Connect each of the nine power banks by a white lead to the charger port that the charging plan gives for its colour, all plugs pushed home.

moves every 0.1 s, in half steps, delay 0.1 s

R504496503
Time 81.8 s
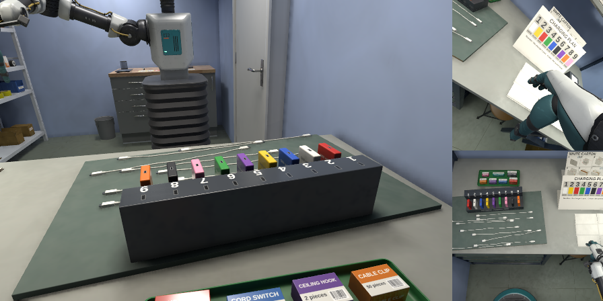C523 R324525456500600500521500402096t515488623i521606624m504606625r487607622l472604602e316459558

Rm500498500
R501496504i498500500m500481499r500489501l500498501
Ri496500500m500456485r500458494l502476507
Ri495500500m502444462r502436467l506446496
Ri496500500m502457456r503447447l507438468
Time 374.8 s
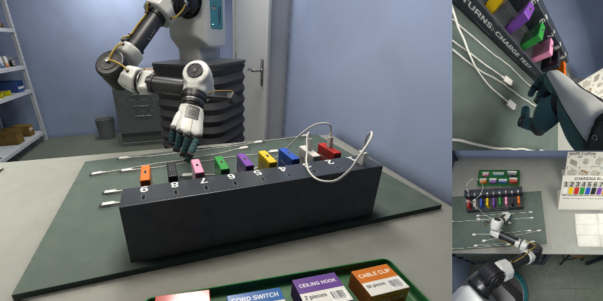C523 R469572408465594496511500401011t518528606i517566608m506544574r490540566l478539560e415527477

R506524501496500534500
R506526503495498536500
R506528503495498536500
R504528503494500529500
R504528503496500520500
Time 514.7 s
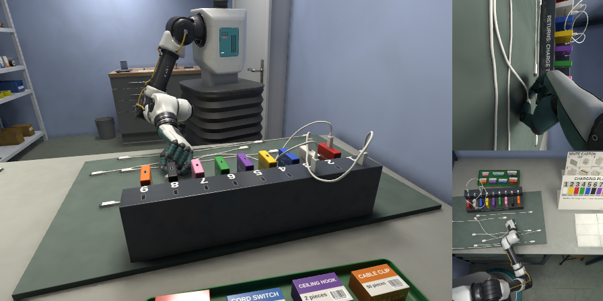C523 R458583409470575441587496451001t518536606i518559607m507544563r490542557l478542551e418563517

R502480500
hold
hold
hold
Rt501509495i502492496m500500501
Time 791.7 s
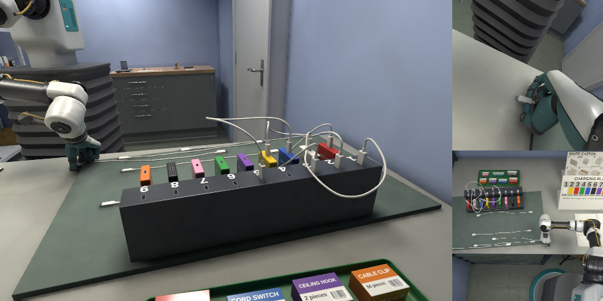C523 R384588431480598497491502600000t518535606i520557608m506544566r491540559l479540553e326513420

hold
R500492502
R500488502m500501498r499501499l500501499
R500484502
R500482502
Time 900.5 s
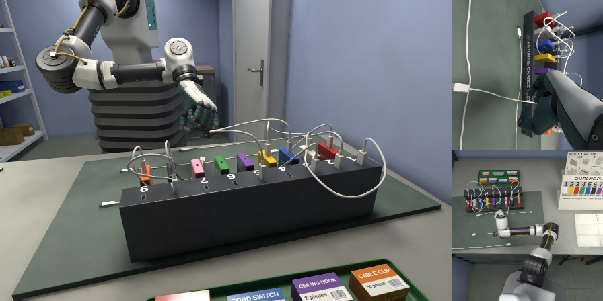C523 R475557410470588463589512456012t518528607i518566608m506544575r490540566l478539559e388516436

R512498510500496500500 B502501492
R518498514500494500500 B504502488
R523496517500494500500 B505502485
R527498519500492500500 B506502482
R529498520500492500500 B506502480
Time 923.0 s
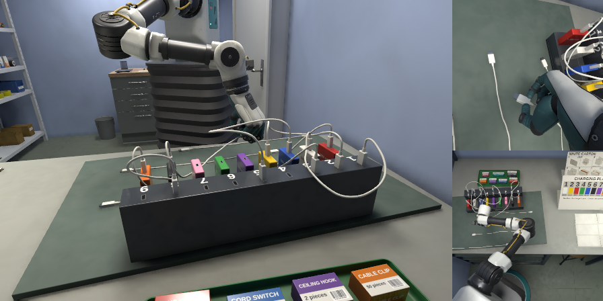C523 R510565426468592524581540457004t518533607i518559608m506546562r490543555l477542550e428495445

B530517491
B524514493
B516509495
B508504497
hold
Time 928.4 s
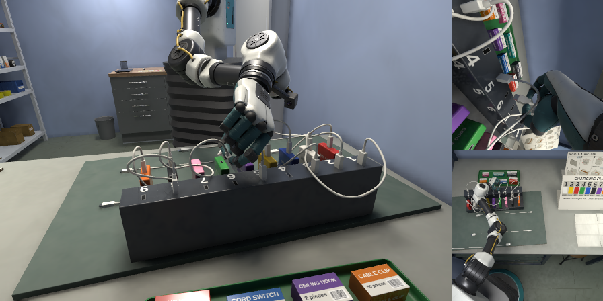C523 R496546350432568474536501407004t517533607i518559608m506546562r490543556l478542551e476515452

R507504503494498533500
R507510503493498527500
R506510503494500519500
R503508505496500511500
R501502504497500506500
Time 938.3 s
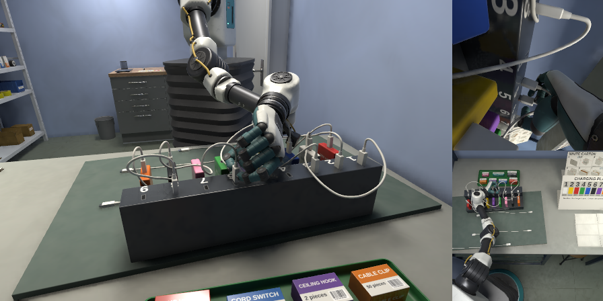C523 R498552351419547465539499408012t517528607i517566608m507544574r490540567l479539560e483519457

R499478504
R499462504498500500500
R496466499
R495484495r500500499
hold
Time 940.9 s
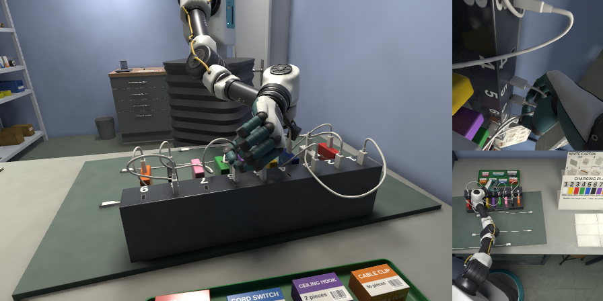C523 R497548350419547464539497408000t518533606i520550607m506544572r490540565l478539558e483518455

R497528506t501506497i501493497m500500497r500500497l501501498
R497528506m500500497l501501498
R497530506m500500497r500500497l500500498
R499530506t500505498i500493498m500500497r500500497l500500498
R500530510m500500497l500500498
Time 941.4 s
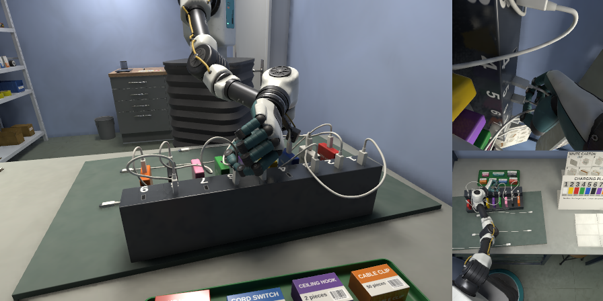C523 R497549349420547464539496408000t518536605i521549605m506544568r490540561l479540555e484517455

R500530510m500500497r500501497l500501498
R500532510t501506498m500500497l500501498
Ri501493497
hold
Rm500501498r499501499l500501499
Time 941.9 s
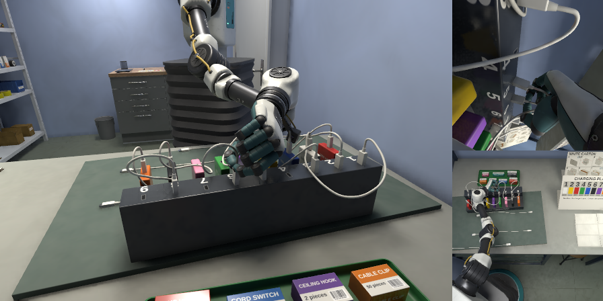C523 R497549349420548464539496408000t517536606i520549606m507544564r490541557l478541552e485517455

hold
R502500500500500500500
R501504506502500502500r500502499
R498506510
R500500512
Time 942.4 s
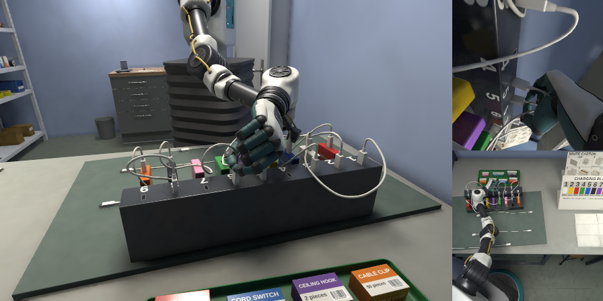C523 R497549349420548464539497408000t517535606i520549607m507545562r490543556l478542551e483518455

R500496510502500502500m500500501
R498496510t501502498i500500498m500499503r500498502l501499502
Rt501496501i499511500m500499507r500499504l501499503
Rt500492500i498516500m500498508r500498509l501498507
Rt500491502i498516501m500500508l501498506
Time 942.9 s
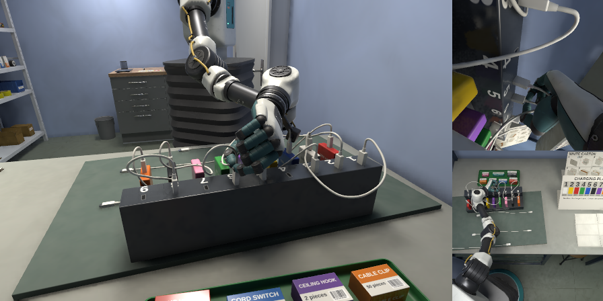C523 R497549350419547464539498408004t518532607i518558607m507543568r490542560l479541554e483518456

Rt500495501i499509501r500499505
Rt500499499m500501503r500500502l500500502
R500496502t500500499r500499501l500500501
Rl500500501
Ri500499500m499500501
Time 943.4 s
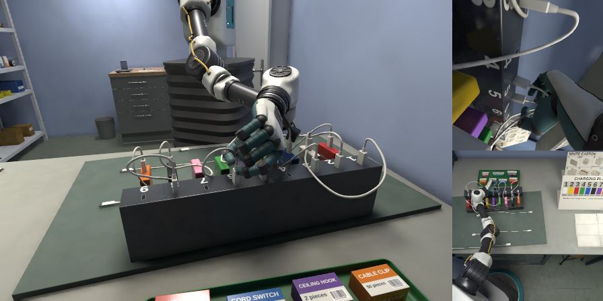C523 R497549350419547464539498408013t517527606i517567608m506544574r490540566l479539559e483518456

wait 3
R505482507t500501500i500499500
R514468511t500503499i500497499m500500499r500500499l500500499
R522452514498500498500t500503500i500497500m501500500r500500501l500500501
R528440515t500502499i500497499r500501500l500500499
R529424518498500500500t500501500i500499500m500500501r500500501l500500501
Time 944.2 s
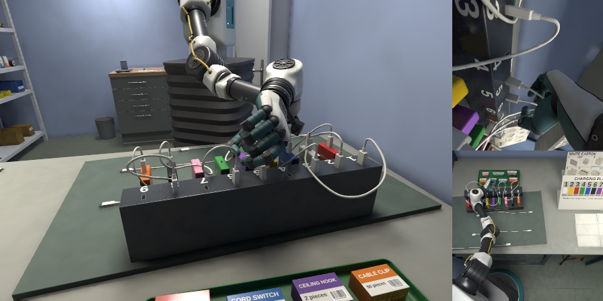C523 R501543351420548464539497408010t517529606i518564608m506544574r490540566l479539559e483518455

R529412522498502500500t500501499i500498499m499500500r500500499l500500499
R518398532499504496500t500501500i500500501r500500501l500500501
R506396544500506492500t500501500i500497499r500500499l501500500
R489406567501506486500t500500501i500501500r500500501
R477428589503506482500m500500501
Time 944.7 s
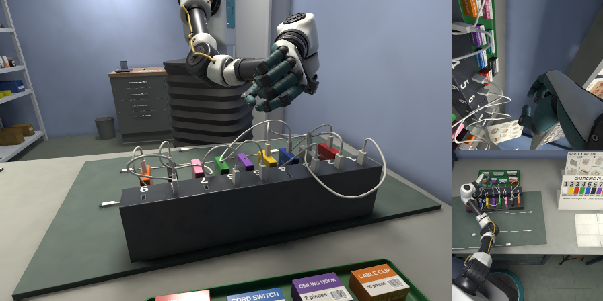C523 R506520359421551466537495407007t517531606i518563608m506544574r490540566l479539560e479515453

R476456607503500484500
R480480618502496488500
R487506622498492489500
R494522619494492489500
R504542611493496480500
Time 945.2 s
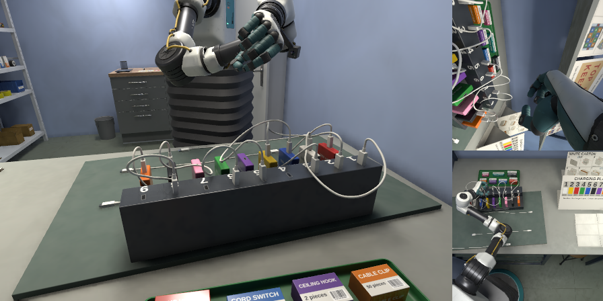C523 R502514386429559462540489409008t517531606i518564608m506544575r490540567l479539560e456515454

R516556599496504469500
R534562578501512460500
R552564561506520454500
R570558550513522454500
R583552548516522456500
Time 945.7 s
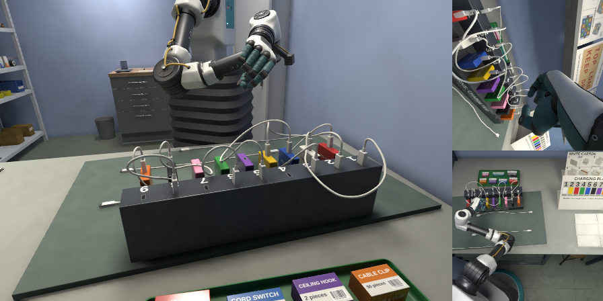C523 R510529406447578467527478406008t517531606i518564608m506544575r490540567l479539560e462531469

R581538544515518464500
R570526538511514472500
R553514530510508479500
R538508523507506485500
R520502514
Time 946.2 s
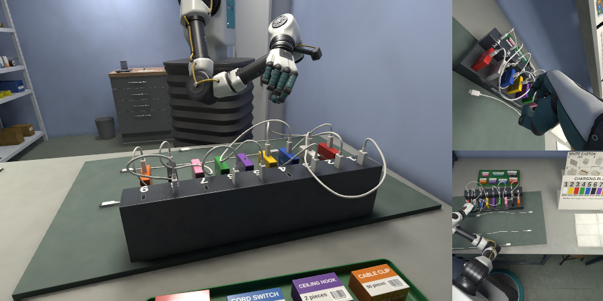C523 R528538416467593482510484402008t517531606i518564608m506544575r490540567l479539560e481538480

hold
hold
hold
hold
B499500501
B495498507
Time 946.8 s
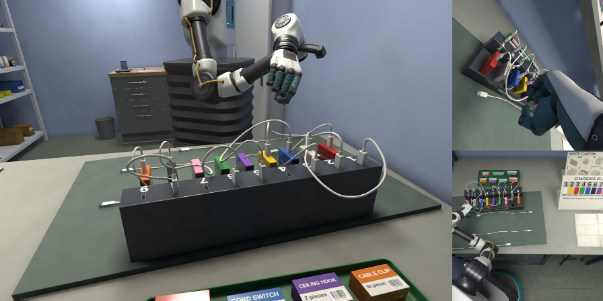C523 R530539417469593483509485402008t517531606i518564608m506544575r490540567l479539560e482538480

B488496520
B479492535
B471489547
R493496503500500498500 B464486558
B460484565
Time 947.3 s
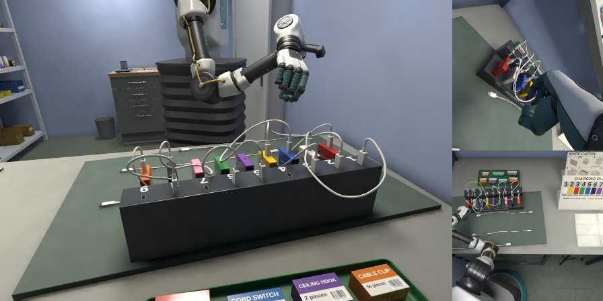C523 R536539425472594479522485404008t517531606i518564608m506544575r490540567l479539560e479538480

B457483571
B457483572
B457482571
B460483566
B464485560
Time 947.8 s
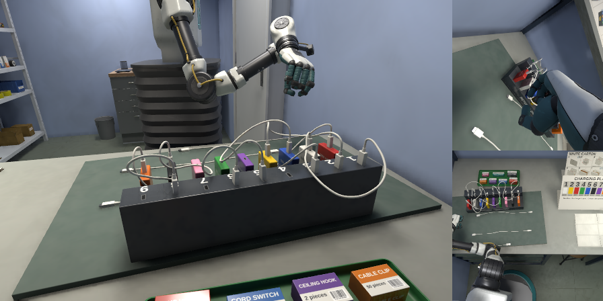C523 R545539442479594472547485413008t517531606i518564608m506544575r490540567l479539560e476538480

B470488551
B477492539
B485495525
B494498510
hold
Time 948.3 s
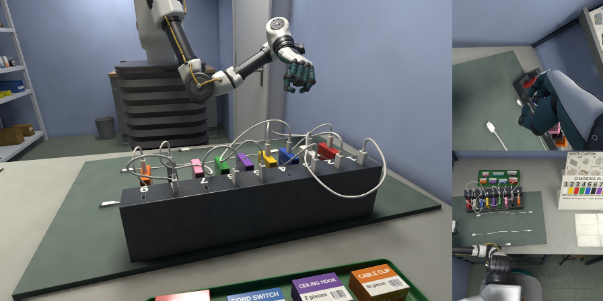C523 R548539450483594470558485420008t517531606i518564608m506544575r490540567l479539560e475538481

hold
hold
hold
hold
hold
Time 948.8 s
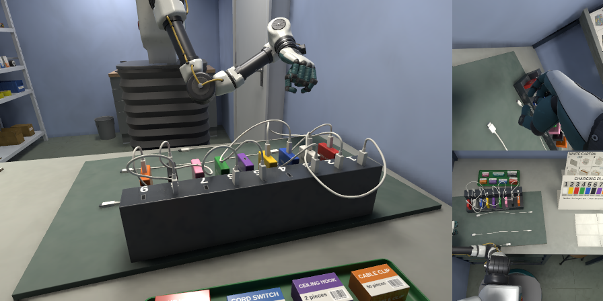C523 R549539450482594470558485420008t517531606i518564608m506544575r490540567l479539560e475538480

hold
hold
R508514514505504495500
R518530526510508490500
R527548540513514486500
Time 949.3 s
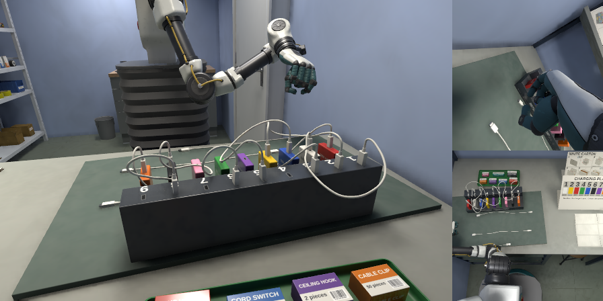C523 R550542453485595473555486418008t517531606i518564608m506544575r490540567l479539560e475538483

R531558551515516483500
R538570560518518481500
R539574562520520479500
R541578565522520480500
R537578564520520479500
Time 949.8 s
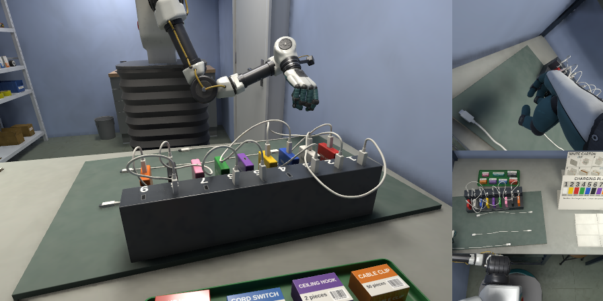C523 R560560467497599490539492408008t517531606i518564608m506544575r490540567l479539560e476541497

R532570559518516481500
R525558551515514483500
R519542540513510486500
R513530531510508492500
R505514517
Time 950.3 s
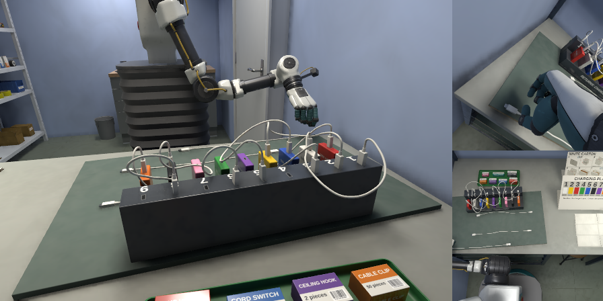C523 R567574479509600502528499404008t517531606i518564608m506544575r490540567l479539560e476542506

R500502508502502498500
hold
hold
R496504501501500492500
R496510501503502486500
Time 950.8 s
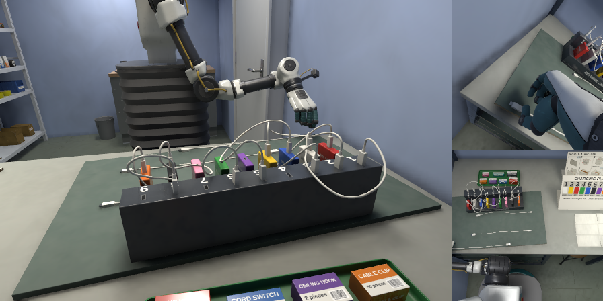C523 R568575480512599503527500404008t517531606i518564608m506544575r490540567l479539560e476542506

R493516503504502478500
R493518505505502472500
R493526505505502474500
R495528505504504480500
R497524504502502488500
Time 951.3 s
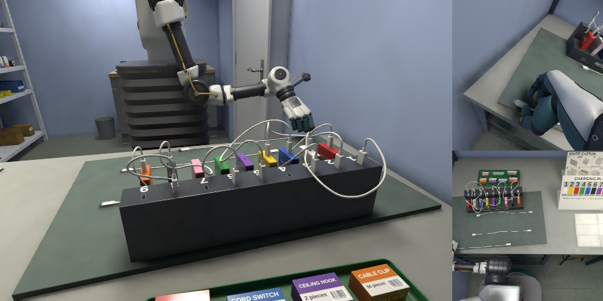C523 R567581481530595506525498403008t517531606i518564608m506544575r490540567l479539560e466545505

R499518504
R500510502
R500506502
hold
hold
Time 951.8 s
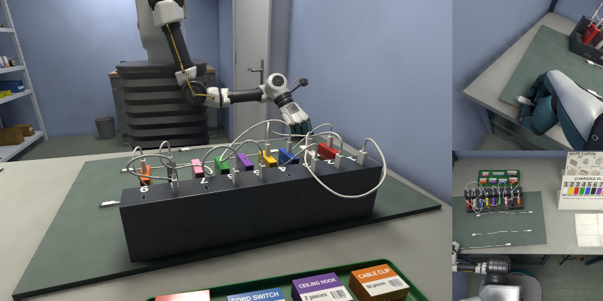C523 R567585481532594507525498403008t517531606i518564608m506544575r490540567l479539560e465545505

hold
Rt500505500i500495500
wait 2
Ri501495500
Rt500497500i500499500
Rt500499498i500497498m500500499r500500499
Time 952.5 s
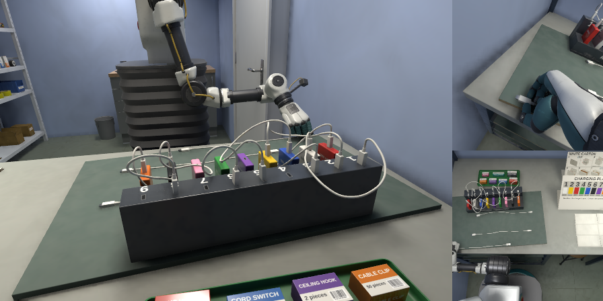C523 R567585481532594507525498403001t517535607i518559608m506543574r490540567l479539560e465545505

Rt501503497i501495497m501500497r500500497l500500498
Rt501508496i502492496l500500497
Ri501493497m500500497r500500497
Rm500500497r500500497l501500497
Ri501493497m500500497r500500497
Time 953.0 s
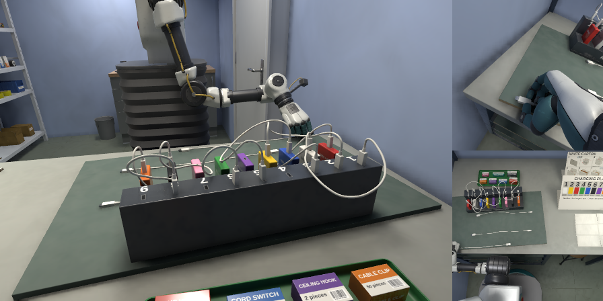C523 R567585481532594507525498403001t518534605i519558607m506543571r490540563l479539557e465545505

Rm500500497r500500497l501501498
Rm500500497r500500497l500500498
hold
Ri501493496m500500497r500501497l500500498
hold
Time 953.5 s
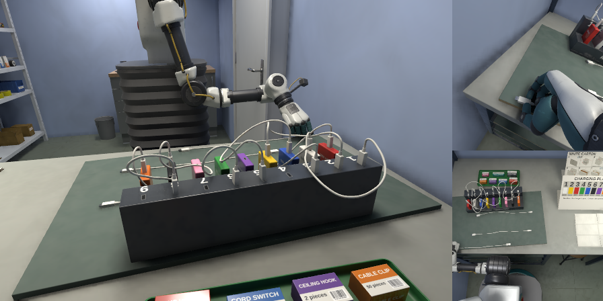C523 R567585481532594507525498403001t518535606i519558608m506544566r491540558l479540553e465545505

hold
R500498500m500501498r499501499l500501499
hold
hold
Rm500501499r500501499l500501499
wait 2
R498494502r500502499
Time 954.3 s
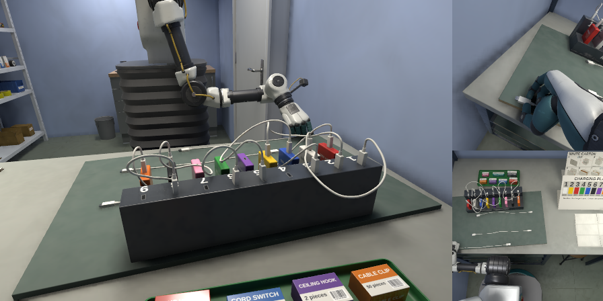C523 R567585481532594507525498403002t518535606i519557608m506545563r490542556l478541551e465545505

R498488502
R500484502
R500482502
R500486502
hold
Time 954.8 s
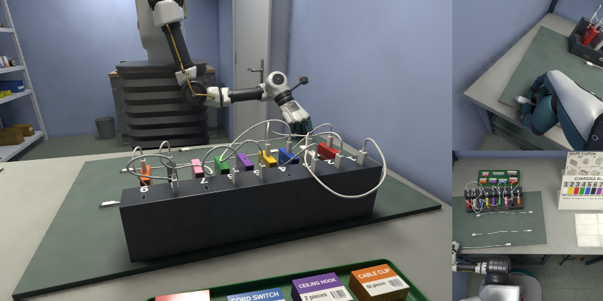C523 R567582481532594507525498403002t518535606i519557608m506545563r490543556l478541551e465545505

hold
hold
R511496498500496500500
R525498495500492500500
R541500489502488500500
R549502491502486502500
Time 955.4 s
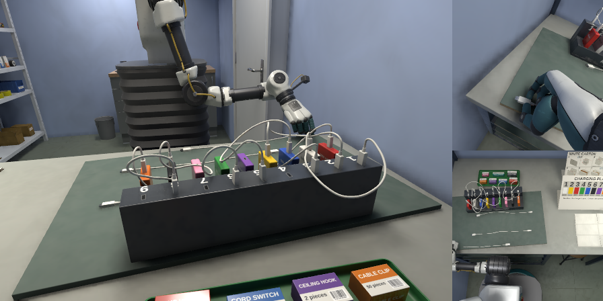C523 R571582480532594508528499404002t518535606i519557608m506545563r490543556l478541551e469544503

R558498503499484504500
R558498517499484508500
R549500523496486509500
R535504519496490511500
R518508512496494509500
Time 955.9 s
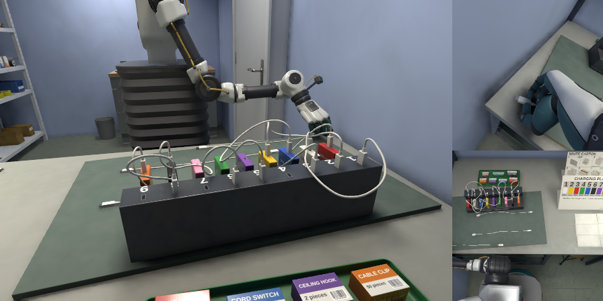C523 R584583482525596511540500408002t518535606i519557608m506545563r490543556l478541551e482539505

R505506505497498506500
R498506502497500504500
R498502502497500504500
hold
hold
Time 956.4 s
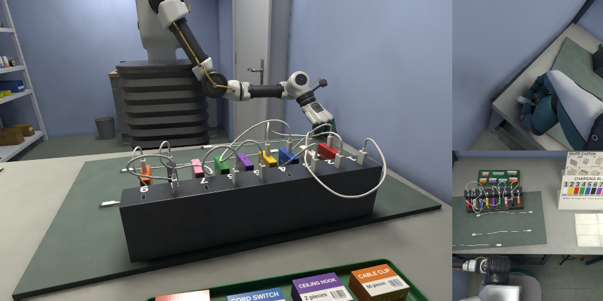C523 R586586482520598509542500409002t518535606i519557608m506545563r490543556l478541551e485538506

hold
R498498500
R496498499t500505498i501494496
Rt500502500i500498499
Rt500499500i500501500
Rt500497500i500503500
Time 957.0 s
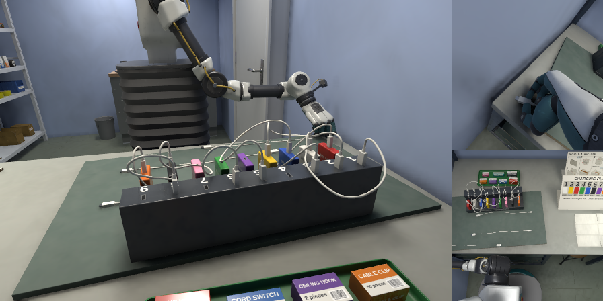C523 R585586482519598509542500409002t518534606i519558608m506545563r490543556l478541551e485538506

Rt500495501i500504500
hold
Rt500499500i499503500m500499504r500499502l500499502
Rm500499506r500498506l500498505
Rr500498504l500499504
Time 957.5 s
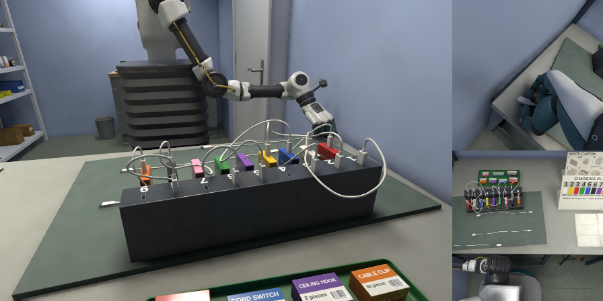C523 R585586482519598509542500409008t518530607i518562608m506545565r490543557l478541552e485538506

Ri500501500m500500506r500498506
Rm500500505r500499505l500500502
Rm500499505r500499505
Rr500500502
Rr500500501l501500502
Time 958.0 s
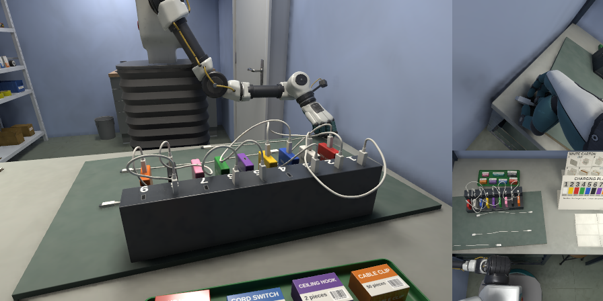C523 R585586482519598509542500409008t518531606i518564608m506543574r490540565l478540557e485538506

R498498502r500500501
R498502502502496498500
R498504502504494499500l500500501
R498504500
R498502502l500499501
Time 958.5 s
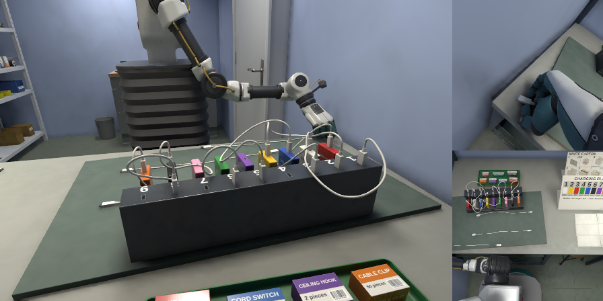C523 R585587482520597511544502410008t518531606i518564608m506543574r490540566l479540559e484538505

hold
hold
hold
hold
hold
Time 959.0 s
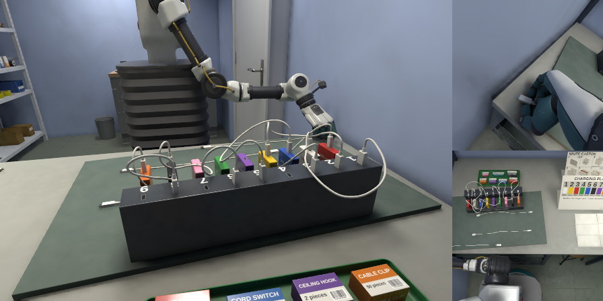C523 R585587482520597511544502410008t518531606i518564608m506543574r490540566l479539559e484538505

hold
Rt500499501
R498496502500504500500t499499501
R498496502500510500500
R498496502500512500500
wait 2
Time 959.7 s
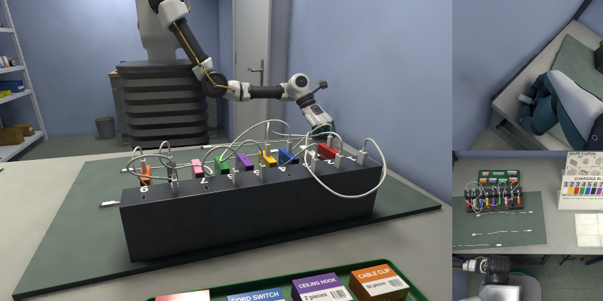C523 R585588482520597510539502408008t517530607i518564608m506543574r490540566l479539559e485538506

hold
Rt501501499
Rt500506499i500495500
hold
Rt500504500i500495500
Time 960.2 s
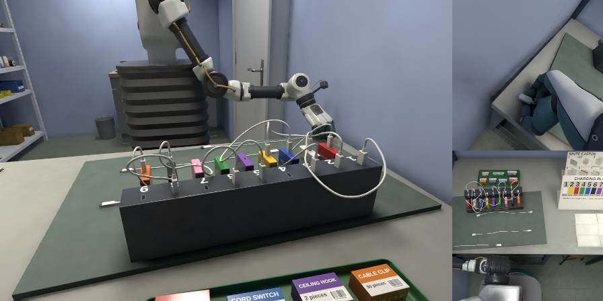C523 R585587482520597510538502408005t517532606i518562608m506543574r490540566l479539559e485538506

Rt500499500i500495500
Ri500498499
Rt501502498i501496497m500500499r500500498l500500499
Rt501504498i501495497m500500497r500500497l501500497
Ri501496499
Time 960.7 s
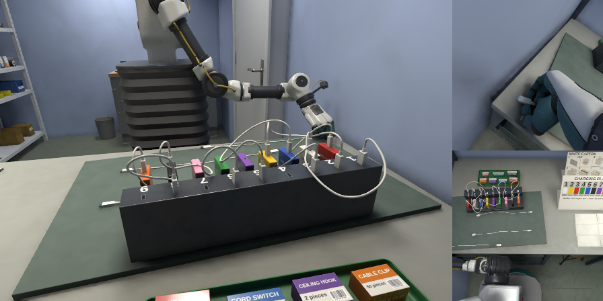C523 R585587482520597510538502408002t518533606i519557607m507543573r490540565l478539559e485538506

Rm500500497r500500497
Rm500500497r500500497l500500498
Rm500500497l500500498
Rt500502499i500497498m500500497r500500497l500501498
hold
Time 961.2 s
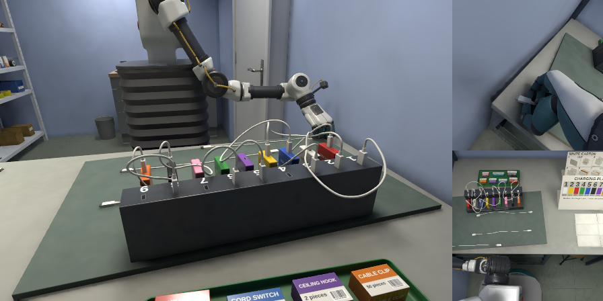C523 R585587482520597510538502408001t518534606i519557608m507543568r490540561l479539555e485538506

Rm500501498r500501498l500501499
hold
hold
R500496502500508498500m500500499r499501499l500501499
R500496502500514498500
